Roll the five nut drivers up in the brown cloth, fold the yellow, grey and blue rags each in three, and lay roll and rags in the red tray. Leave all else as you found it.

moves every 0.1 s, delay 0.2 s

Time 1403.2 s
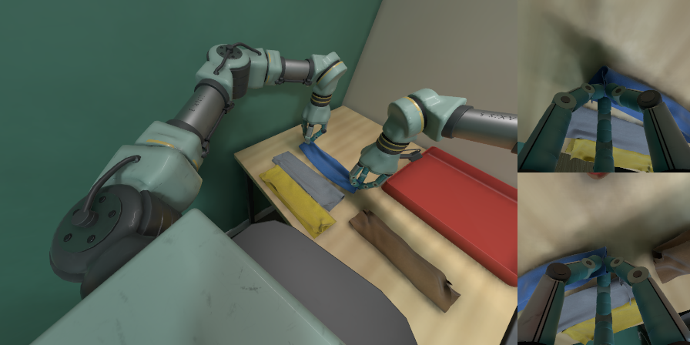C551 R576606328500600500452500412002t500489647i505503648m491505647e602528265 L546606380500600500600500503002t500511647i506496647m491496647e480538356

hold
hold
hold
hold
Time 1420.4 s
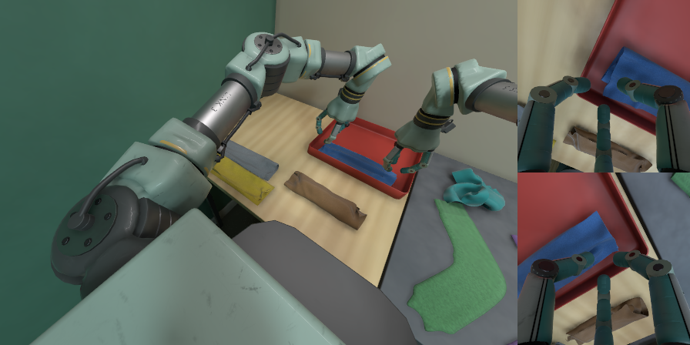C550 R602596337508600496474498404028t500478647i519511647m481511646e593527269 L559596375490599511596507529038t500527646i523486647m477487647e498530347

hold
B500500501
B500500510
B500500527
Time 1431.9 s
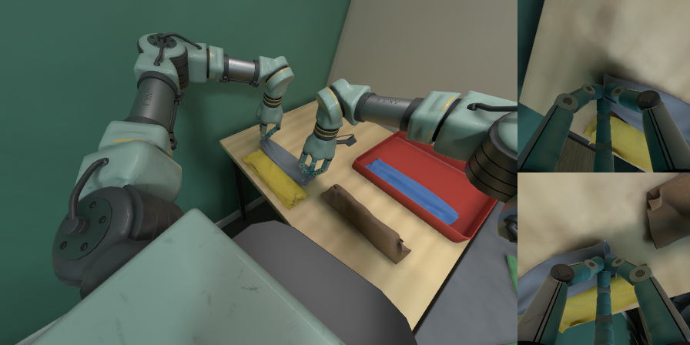C551 R543609341500600500463500407001t500493647i505504648m490506648e578534282 L505609387489599514599509514002t500510647i505496648m492495647e447535355

hold
hold
hold
R499500498 L500500498
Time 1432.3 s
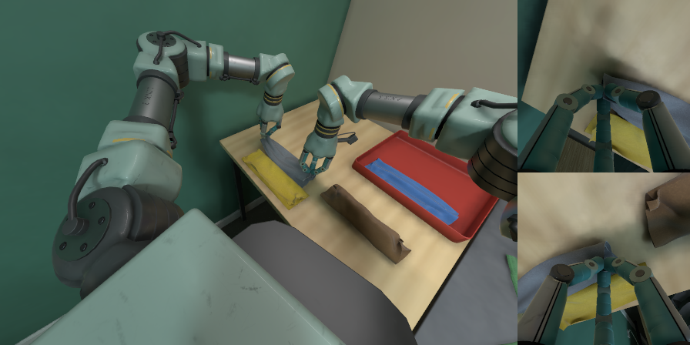C551 R543608342500600500463500407001t500493647i505504648m490506648e578533282 L506608387489599514599509514002t500510647i505496648m492495647e447534355

R499502498 L499502498
R499505497 L499504498
R500506497 L499505499
R500506497 L499505498
R500506498 L499505498
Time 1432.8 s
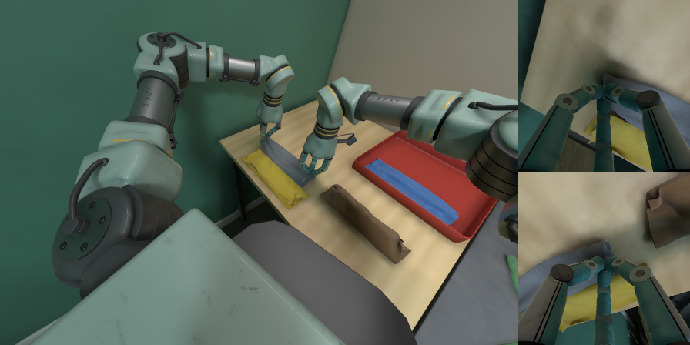C551 R543609341500600500463500407001t500493647i505504648m490506648e578534282 L505609387489598514599509514002t500510647i505496648m492495647e447535355

R500506498 L499505498
R499506497 L499505499
R500506497 L499505499
R500506497 L499505499
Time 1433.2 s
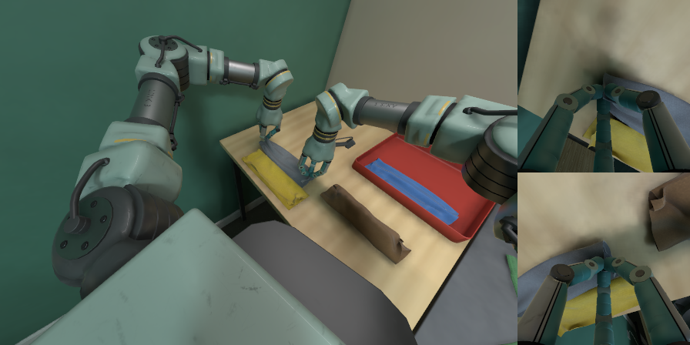C551 R543612341500600500463500407001t500493647i505504648m490506648e578535282 L505611387489598514599509514002t500510647i505496648m492495647e447536355

R500506498 L499505498
R499506498 L499505498
R499505498 L499504498
R500503498 L500503498
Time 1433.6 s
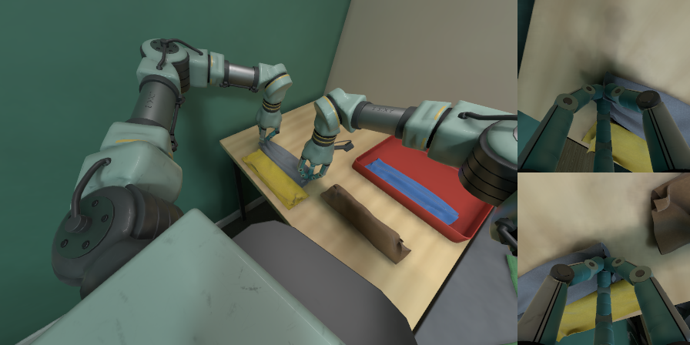C551 R543614341500600500463500407001t500493647i505504648m490506648e578537282 L505614387489598514599509514002t500510647i505496648m492495647e447538355

R500501498 L500501499
hold
hold
hold
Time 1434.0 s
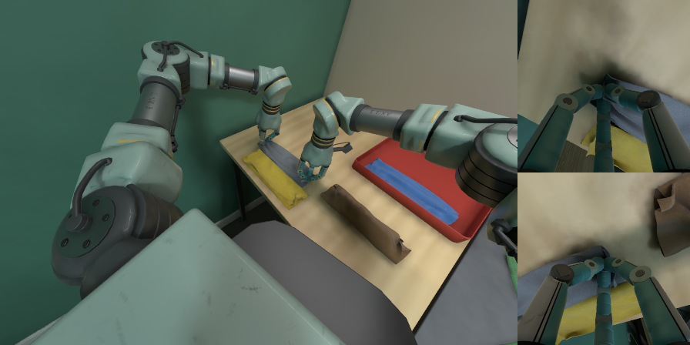C551 R542616341500600500463500407001t500493647i505504648m490506648e578538283 L505615387489598514599509514002t500510647i505496648m492495647e447539355

R500499498t500511494i485490489m516491490
R501499497t500497497i499499495m503498495
Rt500482500i516508499m489506499
R502499497t500478500i521512499m484510499
R501499497t500478501i522513501m482511501
R501499497t500490501i512507501m490506501
R501499497t500497500
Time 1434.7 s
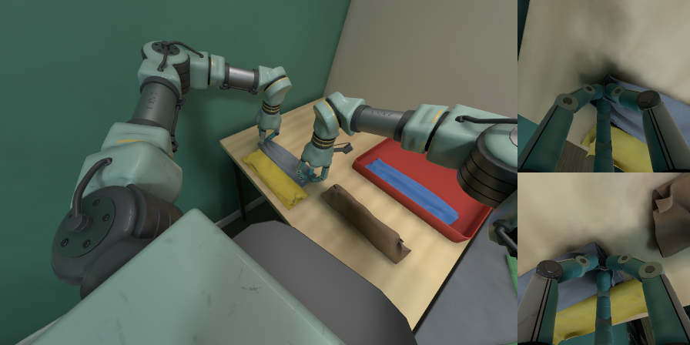C551 R543616340500600500463500407023t500479646i515509646m483510646e579538282 L505615387489598514599509514002t500510647i505496648m492495647e447539355

R501498497
R501498496
hold
R501499497
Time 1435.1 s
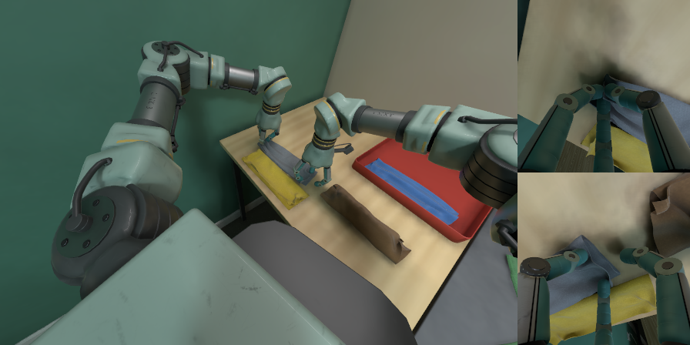C551 R543616340500600500463500407046t500469646i527516647m473516647e579538282 L505615387489598514599509514002t500510647i505496648m492495647e447539355

R501499497
R502499497
hold
R501499497
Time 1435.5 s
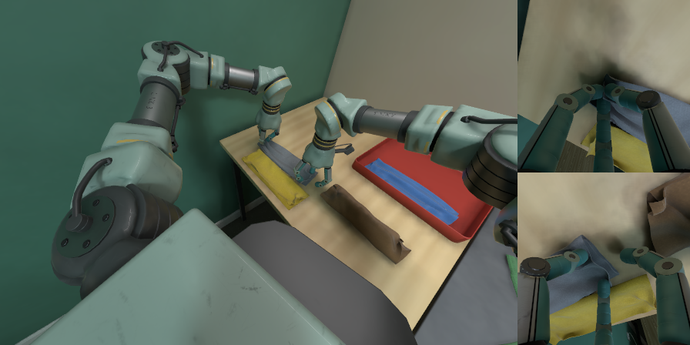C551 R543616339500600500463500407046t500469646i527516647m473516647e580537282 L505615387489598514599509514002t500510647i505496648m492495647e447539355

R501499497
hold
hold
hold
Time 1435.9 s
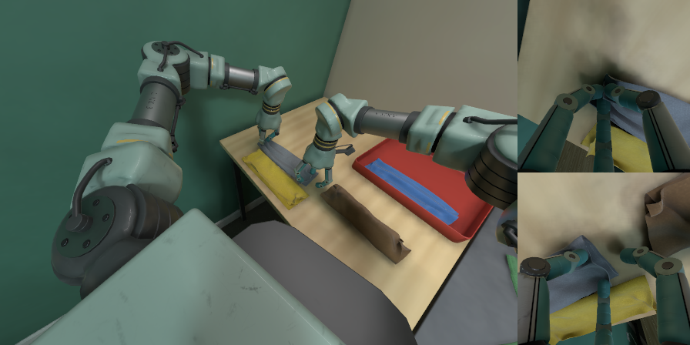C551 R544616339500600500463500407046t500469646i527516647m473516647e581537281 L505615387489598514599509514002t500510647i505496648m492495647e447539355

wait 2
R500496498
R500493498
R500491498
R500491498
R501491498500496500500
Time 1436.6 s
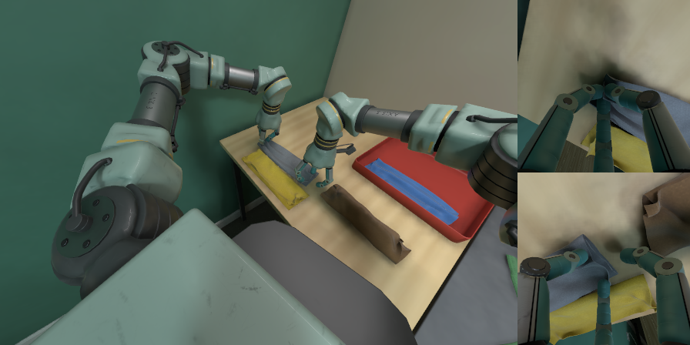C551 R544615339500600500463500407046t500469646i527516647m473516647e581537281 L505615387489598514599509514002t500510647i505496648m492495647e447539355

R502491498500492500500
R504492498500487500500
R504493498500485500500
R504493498500484500500
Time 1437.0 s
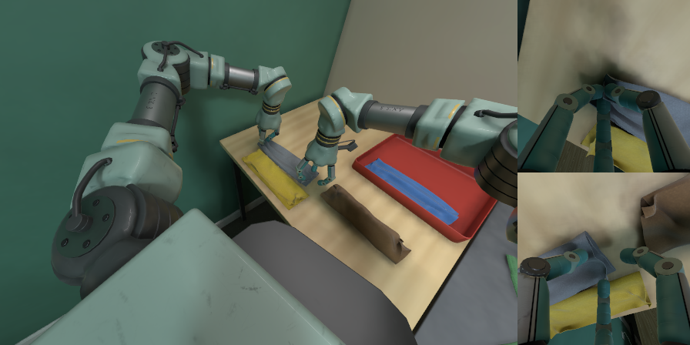C551 R544612338500600500468500405046t500469646i527516647m473516647e581535281 L505615387489598514599509514002t500510647i505496648m492495647e447539355

R504494497500485500500
R503495497500490500500
R501497498500495500500
hold
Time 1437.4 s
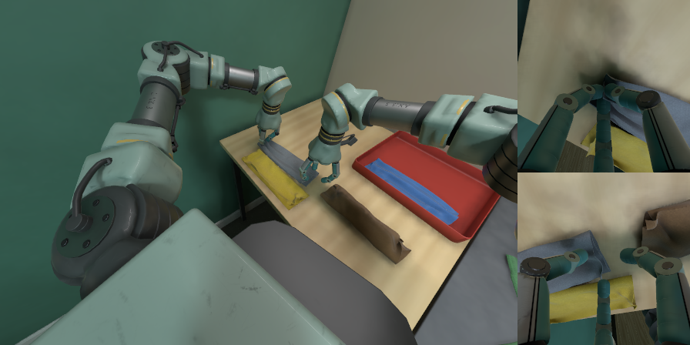C551 R546610338500600500487500401046t500469646i527516647m473516647e582533280 L505615387489598514599509514002t500510647i505496648m492495647e447539355

hold
hold
R501501498t500497500i502501500m498501500
R501503498
R502504499
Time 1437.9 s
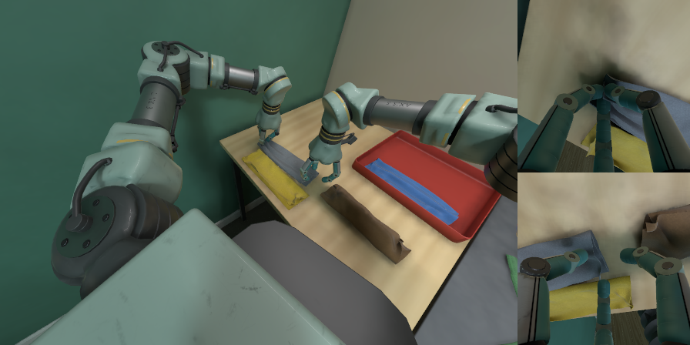C551 R546610338500600500490500401046t500469646i527516647m473516647e582533280 L505615387489598514599509514002t500510647i505496648m492495647e447539355

R501505499
R501505499
R501506499
R502505499
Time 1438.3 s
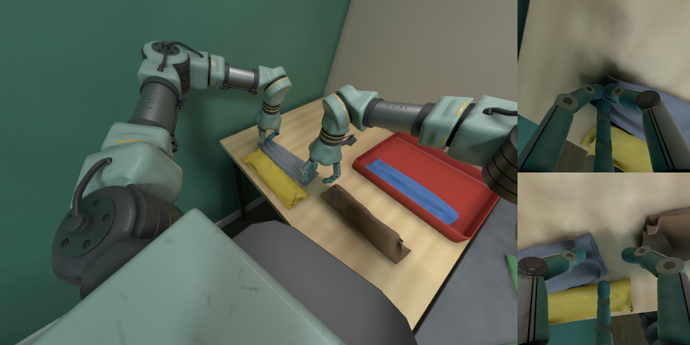C551 R546611338500600500489500401051t500466646i529517647m471517647e582534280 L505615387489598514599509514002t500510647i505496648m492495647e447539355

R502505499
R502505499
R501505499
R501504499
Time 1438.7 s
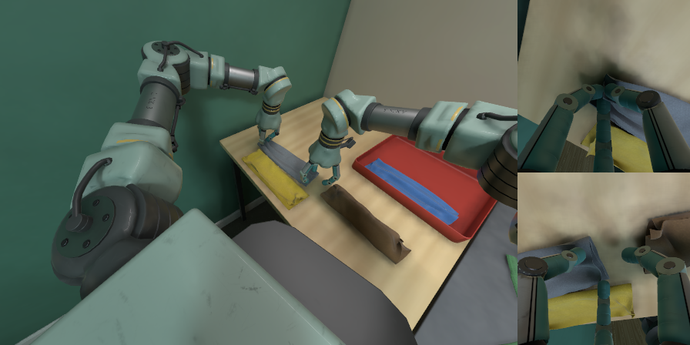C551 R547614338500600499489499401051t500466646i529517647m471517647e582536280 L505615387489598514599509514002t500510647i505496648m492495647e447539355

R501503499
R501502499
hold
Rt500499501
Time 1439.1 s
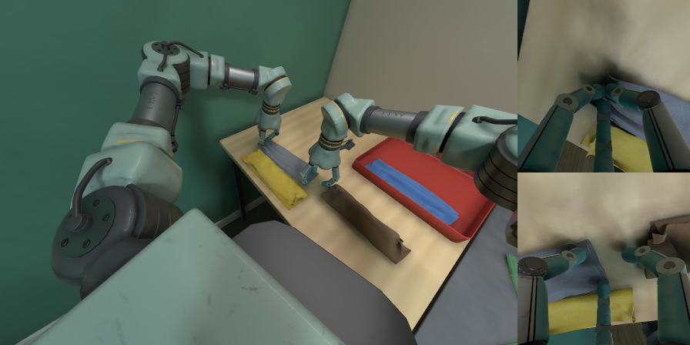C551 R547616339500600500489500401050t500467646i529517647m471517647e582537281 L505615387489598514599509514002t500510647i505496648m492495647e447539355

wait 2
R499500499t500504501i495497500m505497500
hold
R498500500t500505500
Rt500506500i495497500m505497500
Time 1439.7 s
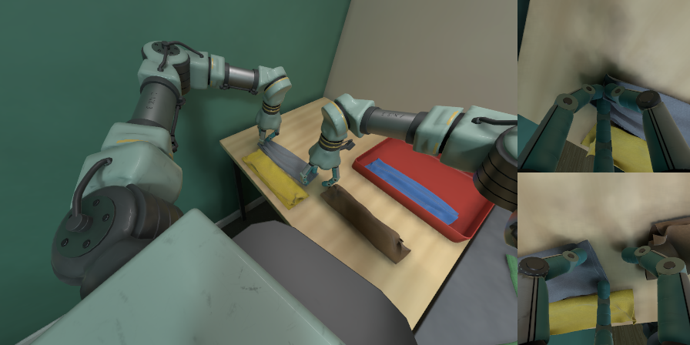C551 R547616339500600500489500401048t500468646i528516647m472516647e583537281 L505615387489598514599509514002t500510647i505496648m492495647e447539355

Rt500506500i495497500m505497500
R498500498t500505500i495497500m505497500
R498500499t500505500i495497500m505497500
R498501499t500505500i495497500m505497500
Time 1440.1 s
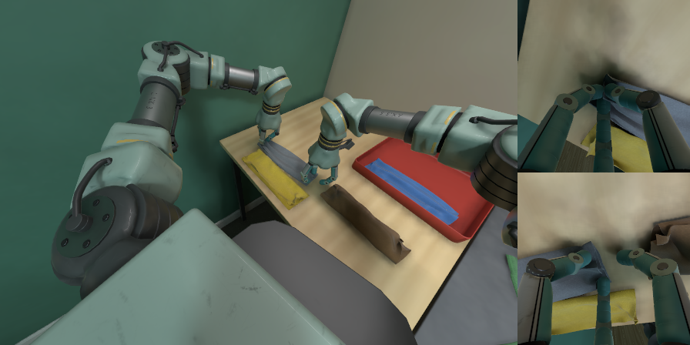C551 R547616340500600500489500401035t500475647i522513647m478513647e582537281 L505615387489598514599509514002t500510647i505496648m492495647e447539355

R498501499t500505500i495497500m505497500
Rt500505500i495497500m505497500
R498500498t500505500i495497500m505497500
R498500499t500505500i495497500m505497500
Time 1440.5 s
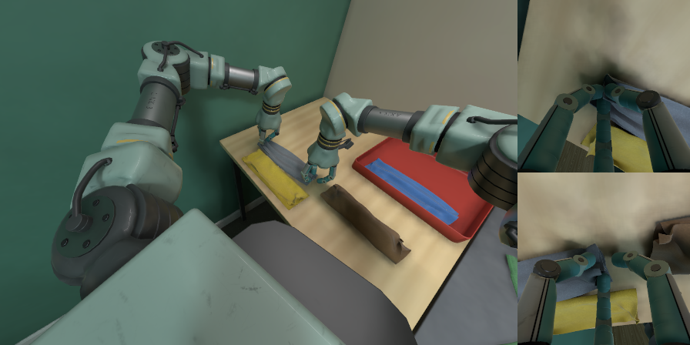C551 R546616340500600500489500401022t500480647i516509647m483510647e581537281 L505615387489598514599509514002t500510647i505496648m492495647e447539355

R498500499t500505500i495497499m506497499
R498501499t500505500i495497499m506497499
Rt500505500i495497500m506497499
R498501499t500505500m506496499
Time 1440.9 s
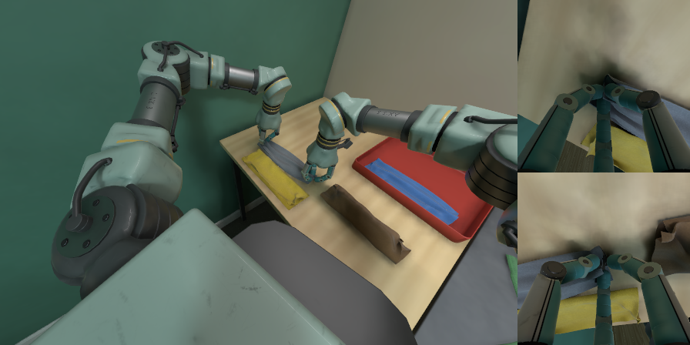C551 R546616340500600500489500401010t500486647i511506647m488507647e581537282 L505615387489598514599509514002t500510647i505496648m492495647e447539355

Rt500500499i495497500m506495499
R498501499i493496499m502497498
Rt500499499i493496498m501498498
Rt500501500i495498498m504497498
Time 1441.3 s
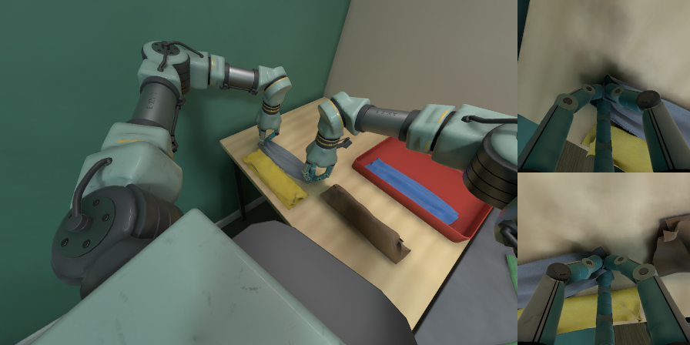C551 R545616341500600500489500401005t500489647i508504648m491507649e580538282 L505615387489598514599509514002t500510647i505496648m492495647e447539355

Rt500506498i491496494m511493495
Rt500511495i486493490m517490491
Rt500513493i482491487m520488487
Rt500513493
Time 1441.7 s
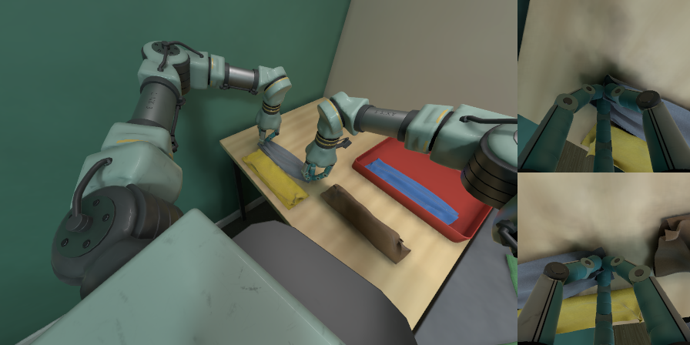C551 R545616341500600500489500401002t500489646i506501647m492505648e580538282 L505615387489598514599509514002t500510647i505496648m492495647e447539355

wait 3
R499498498 L500497498
R500496498 L500495498
R500494498 L501493499
R500492498 L501491499
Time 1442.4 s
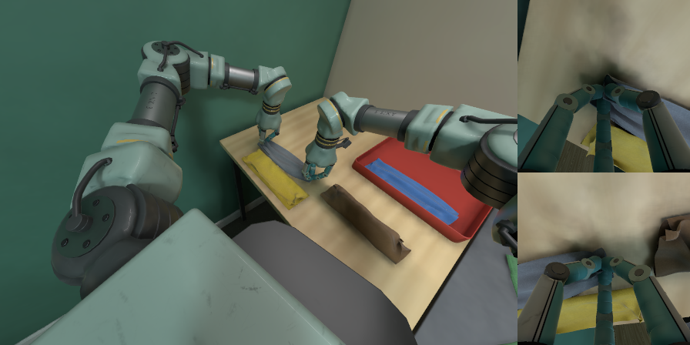C551 R545616341500600500489500401000t500489646i505500646m495505647e580538282 L505615387489598514599509514002t500510647i505496648m492495647e447539355

R500491499 L501490499
R500490499 L501490499
R500490499 L501491499
R500490499 L501492499
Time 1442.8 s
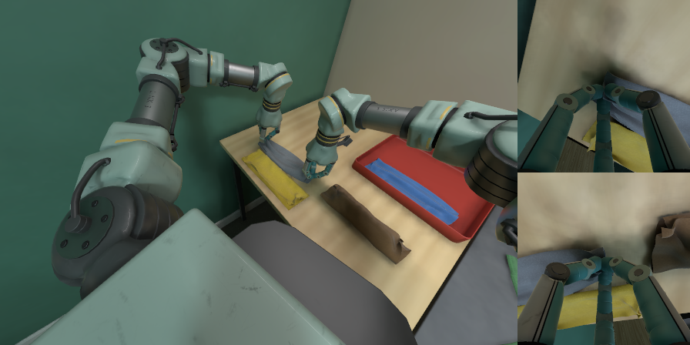C551 R545614341500600500489500401000t500490646i504500646m495505647e580536282 L505612387489598514599509514002t500510647i505496648m492495647e447537355

R500491499 L501491498
R500491499 L501491498
R500491498 L501491499
R501491499 L501492499
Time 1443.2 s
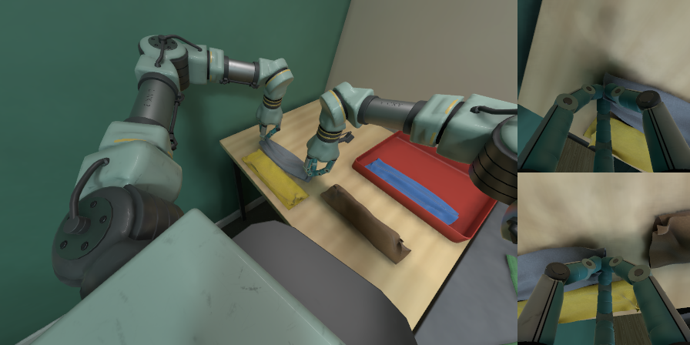C551 R545611341500600500489500401000t500490646i504500646m495505647e579534281 L505610387489599514599509514002t500510647i505496648m492495647e447536355

R501492499 L500492499
R501493499 L500494498
L500495499
hold
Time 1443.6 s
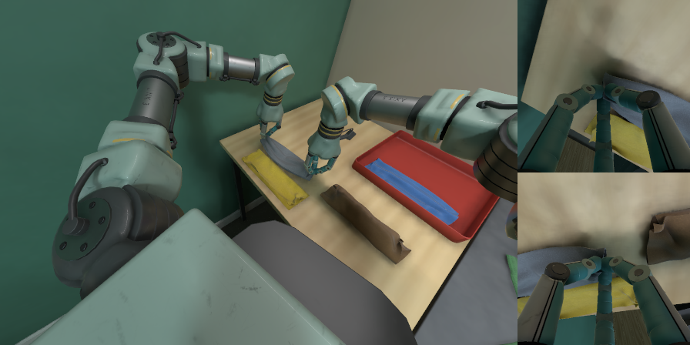C551 R545608341500600500489500401000t500490646i504500646m495505647e579533281 L506608387489598514599509514002t500510647i505496648m492495647e447535355

hold
hold
R500497498 L500497498
R500494498 L500494498
R499491499 L500491498
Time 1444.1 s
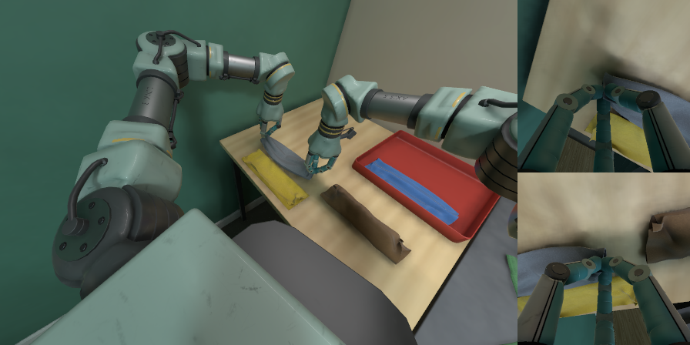C551 R545607341500600500489500401000t500490646i504500646m495505647e579532281 L506607387489599514599509514002t500510647i505496648m492495647e447534355

R499490499 L500490498
R499489499 L500489498
R500489498 L500489498
R501488498 L501488498
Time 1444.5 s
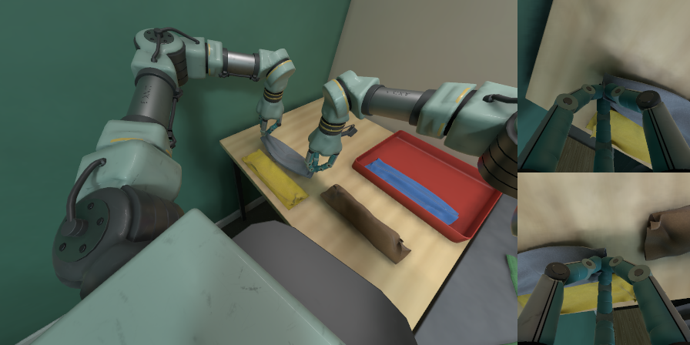C551 R545605341500600500489500401000t500490646i504500646m495505647e579531281 L506605387489598514599509514002t500510647i505496648m492495647e447533354

R501488498 L502488499
R502488499 L502487499500500499500
R502488499 L503488499
R504488499 L504487499499500499500
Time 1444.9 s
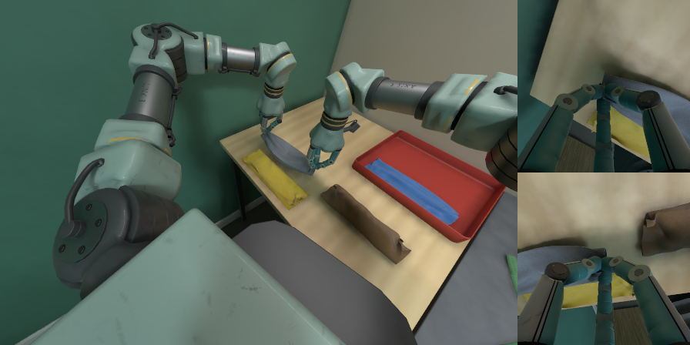C551 R545601341500600500489500401000t500490646i504500646m495505647e579529280 L506601387489598514599509514002t500510647i505496648m492495647e447531354

R505486499 L506486499
R507486499 L507485499498500499500
R508485499 L508485500
R508486499 L507485500498500499500
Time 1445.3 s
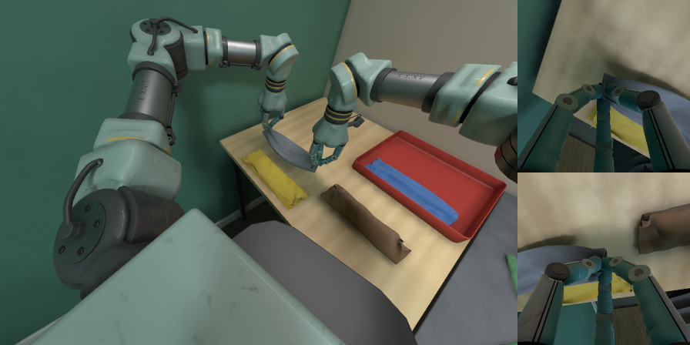C551 R547597342500600500490500401000t500490646i504500646m495505647e579526280 L508597387491599513599508514002t500510647i505496648m492495647e448529354

R507485500 L508486500499500499500
R506487499 L507487499499500498500
R506488499 L507488499499500498500
R506490499 L505489499
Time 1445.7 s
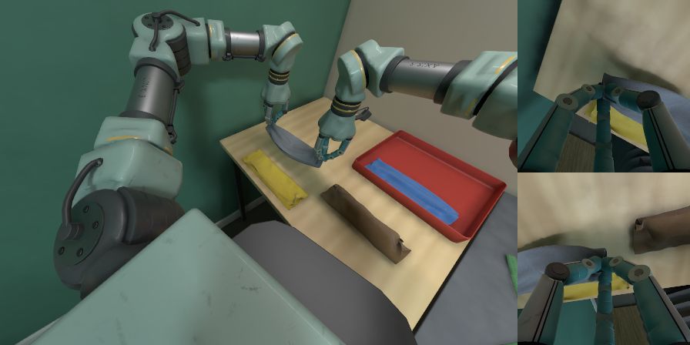C551 R549592342500600500489500401000t500490646i504500646m495505647e579524279 L510592388492599510599507514002t500510647i505496648m492495647e450527353

R505490499 L505490500499500499500
R504492499 L503492500
R502494498 L503494499499500500500
R501496498
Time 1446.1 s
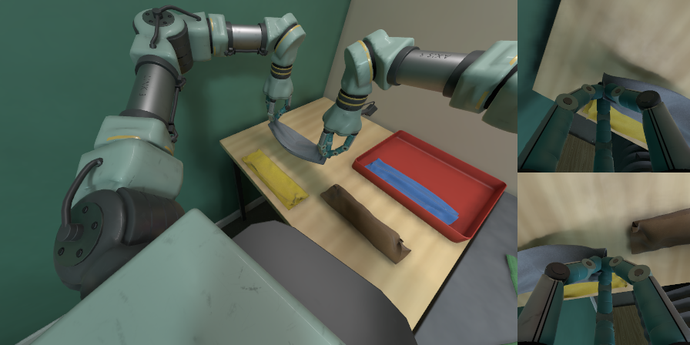C551 R551589343500600500489500401000t500490646i504500646m495505647e579522278 L512589388494599509599505514002t500510647i505496648m492495647e452526353

hold
L500498499
hold
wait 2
B500500499
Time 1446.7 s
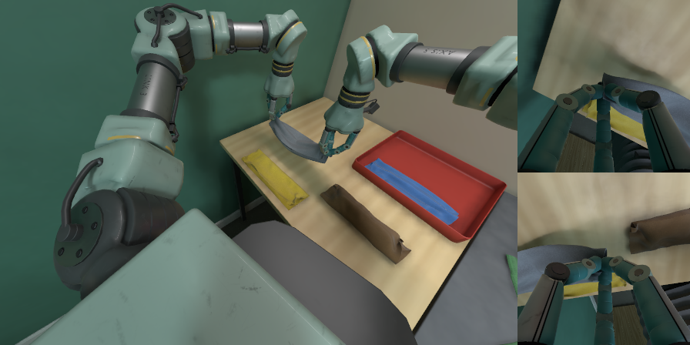C551 R552588343500600500489500401000t500490646i504500646m495505647e579521278 L513588389494599508599505514002t500510647i505496648m492495647e453525353

B500500490
B500500473
R501499498 B500500455
B500500442
B500500437
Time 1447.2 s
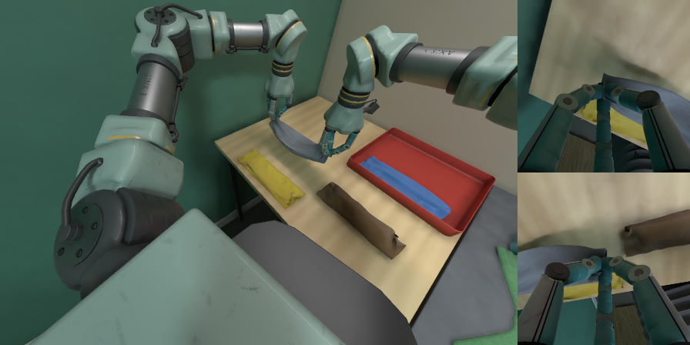C551 R554588342500600499488500401000t500490646i504500646m495505647e580521278 L516588388494599508599505512002t500510647i505496648m492495647e453525353

B500500439
B500500450
B500500466
hold
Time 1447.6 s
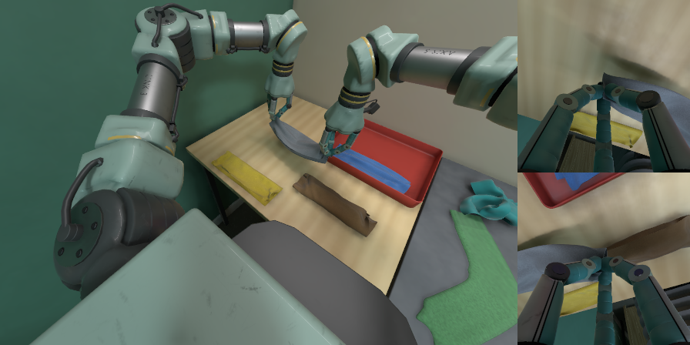C550 R552585340500600500486500401000t500490646i504500646m495505647e575518276 L515585388494599508599505510002t500510647i505496648m491495647e451522354

hold
hold
hold
hold
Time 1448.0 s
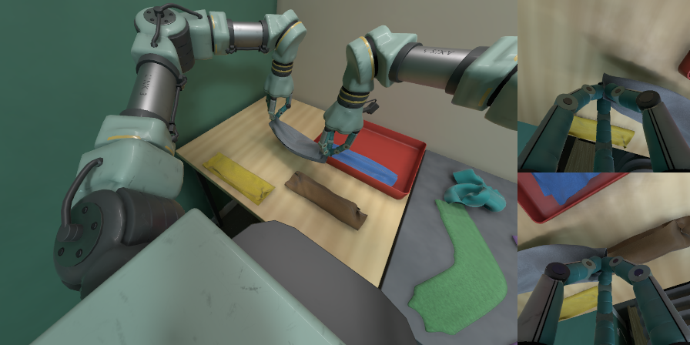C550 R549585342500600500488500401000t500490646i504500646m495505647e575518276 L511585388494599508599505512002t500510647i505496648m491495647e450522354

L501498498
hold
hold
R500499498 L500498498
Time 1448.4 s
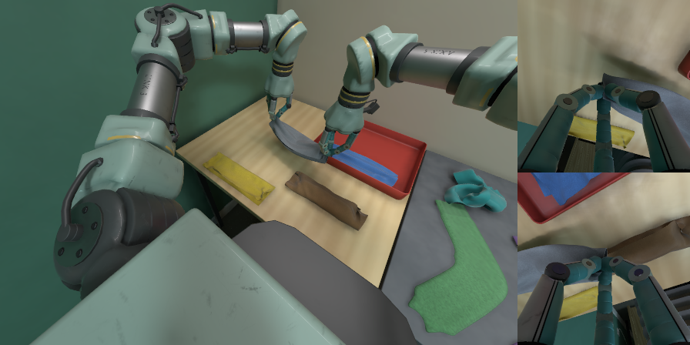C550 R549585342500600500487500401000t500490646i504500646m495505647e576518276 L512585388494599508599505512002t500510647i505496648m491495647e451522354

R503499498 L503498498
R507499497 L506498497
R510498497500499500500 L509499496500499500500
R513498497 L510499495
